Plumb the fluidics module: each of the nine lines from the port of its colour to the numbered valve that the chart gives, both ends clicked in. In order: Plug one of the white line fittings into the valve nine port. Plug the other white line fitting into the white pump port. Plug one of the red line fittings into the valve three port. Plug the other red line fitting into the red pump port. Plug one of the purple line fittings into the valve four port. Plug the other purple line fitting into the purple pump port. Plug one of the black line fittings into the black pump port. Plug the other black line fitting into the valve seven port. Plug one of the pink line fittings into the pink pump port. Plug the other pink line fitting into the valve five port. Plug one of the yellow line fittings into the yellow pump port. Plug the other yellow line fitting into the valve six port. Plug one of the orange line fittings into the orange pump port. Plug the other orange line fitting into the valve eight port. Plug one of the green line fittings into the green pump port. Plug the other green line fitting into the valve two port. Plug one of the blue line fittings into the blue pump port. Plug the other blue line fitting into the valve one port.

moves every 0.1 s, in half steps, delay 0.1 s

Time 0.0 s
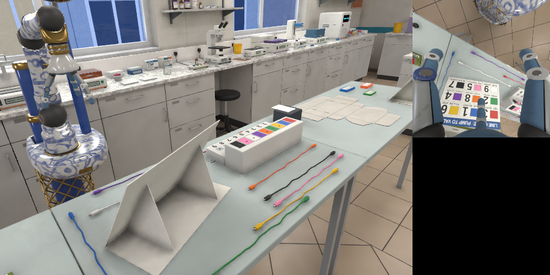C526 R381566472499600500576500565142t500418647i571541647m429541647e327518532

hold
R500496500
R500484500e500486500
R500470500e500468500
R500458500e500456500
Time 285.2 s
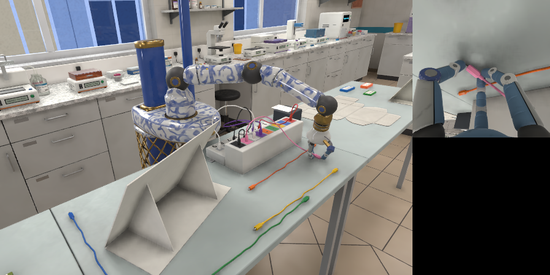C526 R608647503502597525406493534023t500459646i507504647m492504647e546563537

Rt500498500
hold
hold
R500498502492506478500t500500501
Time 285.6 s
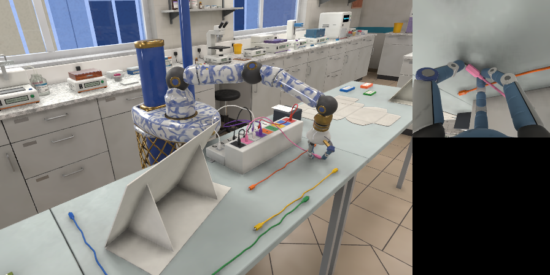C526 R608647503502597525406493534024t500457646i507504647m492504647e546563537

R495496503484512458500e500412590
R488490508479516445500
R487490503476516438500m501500500e477402565
R487492503476518438500e475420544
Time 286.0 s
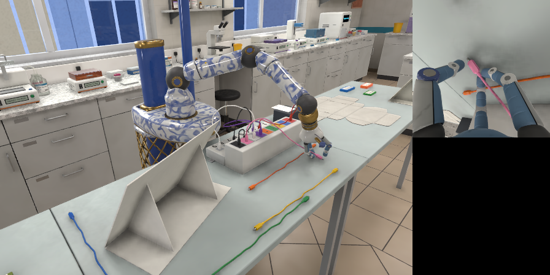C526 R608646503534593513412526540024t500457647i507504647m492504647e546549550

R483492503477518442500e483452533
R485492501479516453500
R492492498483512464500
R496494497490506478500
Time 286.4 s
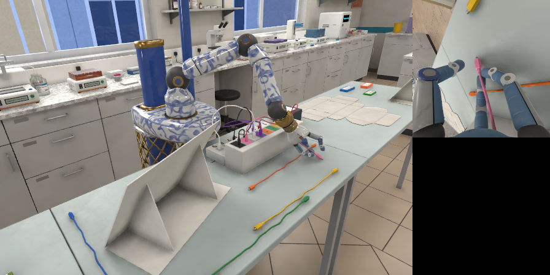C526 R606644504566575494434562542024t500457647i507504647m492504647e542538558

hold
hold
R502498500
Rt500507500
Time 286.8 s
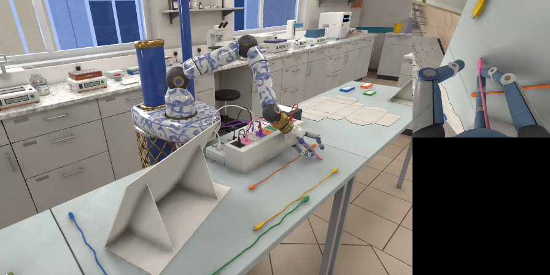C526 R606643503571570491439567541024t500457647i507504647m492504647e543539561

Rt500504503
Rt500504503
Rt500505503
Rt500508501
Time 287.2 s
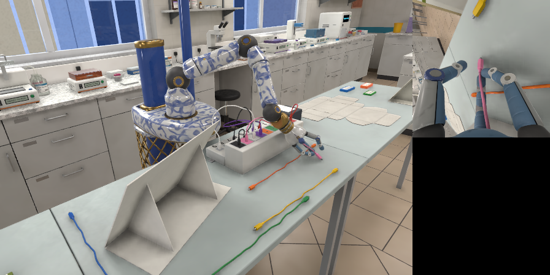C526 R606643503571570491439567541021t500462649i507504647m492504647e543539561

Rt500509500
Rt500511499
Rt500511499
Rt500511499
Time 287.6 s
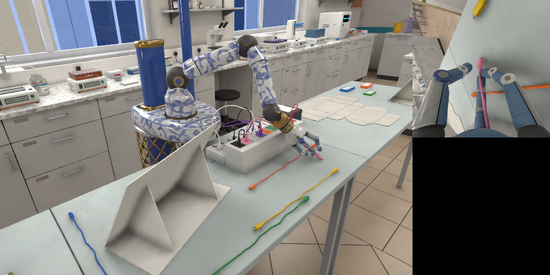C526 R606643503571570491439567541013t500474650i507504647m492504647e543539561

Rt500511498
Rt500509498
Rt500506498
hold
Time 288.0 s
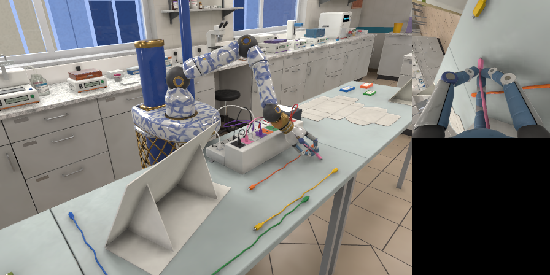C526 R606643503571570491439567541004t500487648i507504647m492504647e543539561

hold
R500496500
R500488500
R500476500497498504500
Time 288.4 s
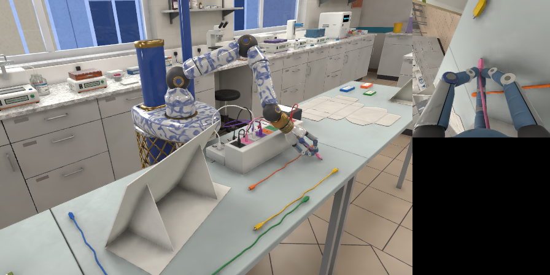C526 R606643503571570491439567541004t500488647i507505647m492505647e543539561

R500464500494496507500
R500446502491490513500
R499428504485484522500e465438509
R497414505479478531500e456430516
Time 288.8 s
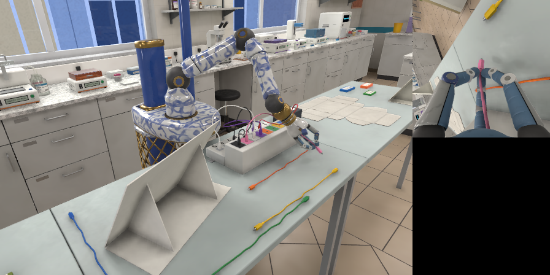C526 R606634504566574491432565535004t500488647i507505647m492505647e539532561

R496402507474472536500e455436521
R493394507474468540500e463454533
R486392509475466542500e475476544
R479394514479464545500e483490542
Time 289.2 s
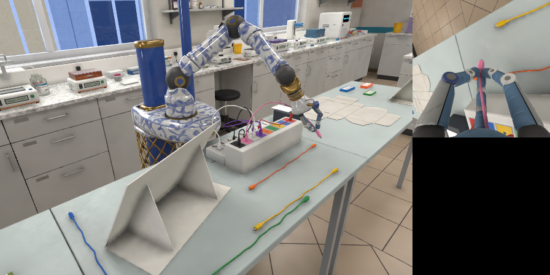C526 R604613505547587489413548508004t500488647i507505647m492505647e531519566

R474396519480462547500
R465400523482460547500
R455404530486458548500
R445414538491458545500
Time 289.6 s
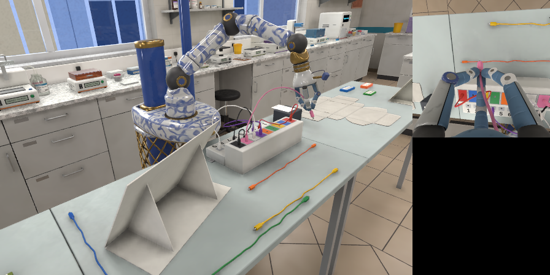C526 R597592509521597486404518478004t500488647i507505647m492505647e527516573

R436422544493458544500
R424434552496456538500
R413446558498452532500e444460534
R401460564501450525500e419448537
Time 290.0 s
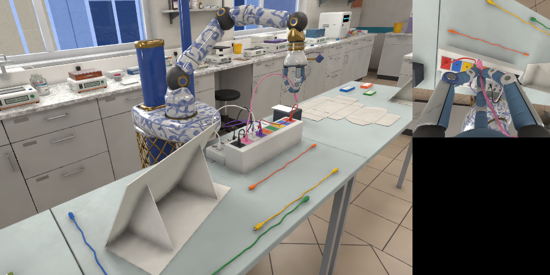C526 R583577519498599484415490449004t500488647i507505647m492505647e520511576

R394474568502448519500e396440530
R392492568503450513500t500502499
R392512568506452511500t500502498
R404542560504460511500t500503498
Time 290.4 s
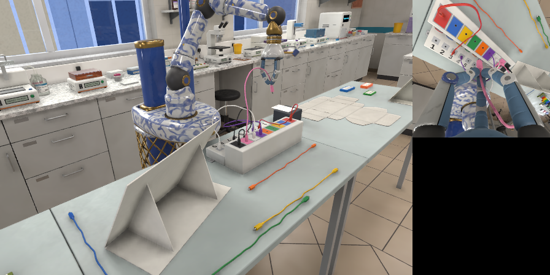C526 R561572532494598483440483422004t500488647i507505647m492505647e499498582

R418568551504468509500
R441594537503480507500
R458612524t500502500e507500497
R473622511500498502500
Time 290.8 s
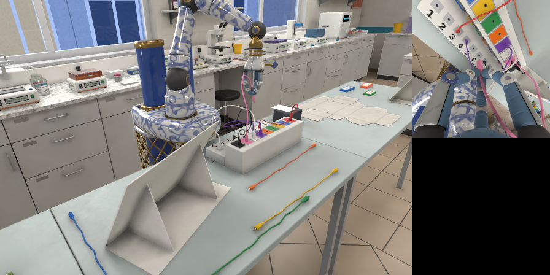C526 R546588542492598484458482411003t500489646i507505647m492505647e483492580

R482624500t500500501
R486614497
R492594498t500499500
R494568499
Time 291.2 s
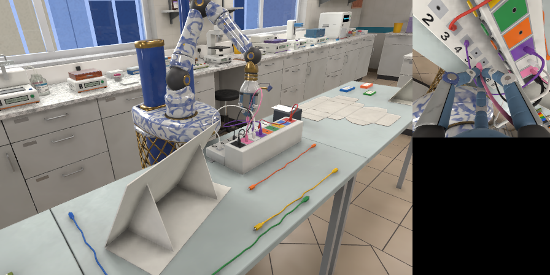C526 R542613542491598484458481411004t500489647i507505647m492505647e494497584

R496542499
R498518500
hold
hold
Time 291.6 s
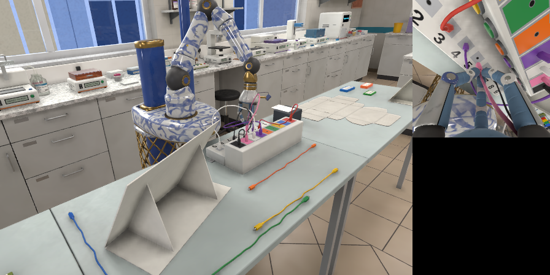C526 R542621542492598484458482411004t500488647i508505647m492505647e501500585

hold
R500500500
hold
R502504498502500502500
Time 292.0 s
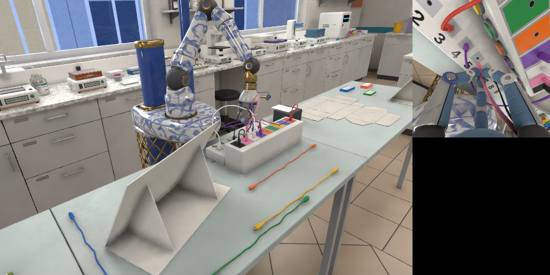C526 R542621542492598484458482411004t500488647i508505647m492505647e501500585

R507510497501500506500
R509516498500500508500
R504518499
R496516499
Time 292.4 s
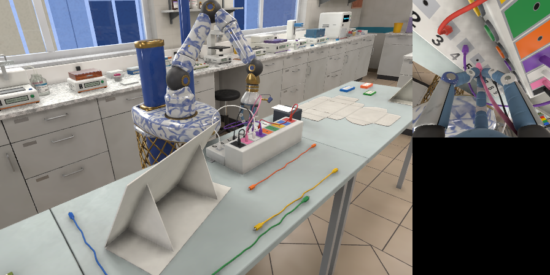C526 R543624542488598484459481411004t500488647i508505647m492505647e505503586

R492514498
R492512498
R494510499
R496512499500500498500
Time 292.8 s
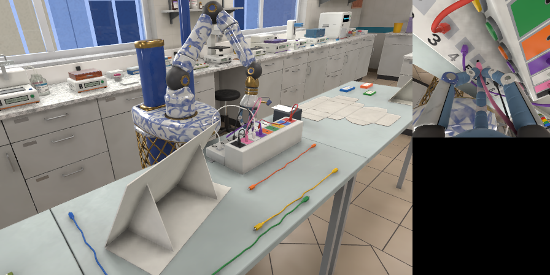C526 R541627542488598484459481411004t500488647i507505647m492505647e507504586

R500520500499500494500
R502522500497500493500i499498499m501499499
Rm502498498
Rt500500501i498496499m502496498
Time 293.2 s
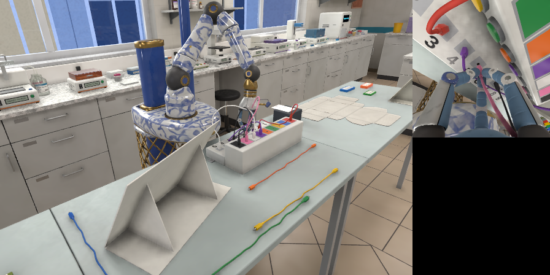C526 R541629542491598484459481411004t500489646i508505647m492505647e508504585

Ri497496498m503495498
Ri496495498m503494498
Rt500500501m504494498
R500504498
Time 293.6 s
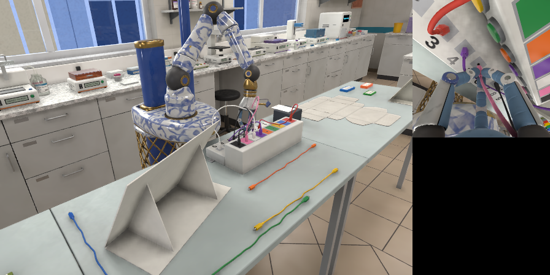C526 R542629542491598484459481411004t500488647i508504647m492504646e508504585

R500498498
R498492498
R498486498
R500482500t500504497i499503499m501503500
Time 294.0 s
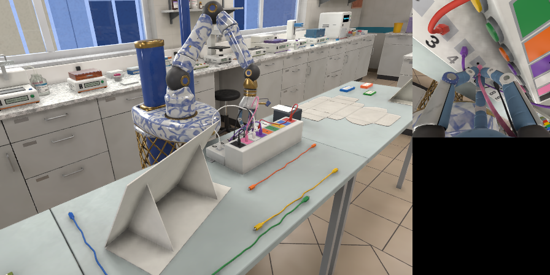C526 R541628541491598484459481411004t500486648i507502647m493502647e507504585

R500482500t500504496i499504499m501505500
R500486500t500504496i499505499m501506500
Rt500504497i498503499m502503499
Ri497499499m502500499
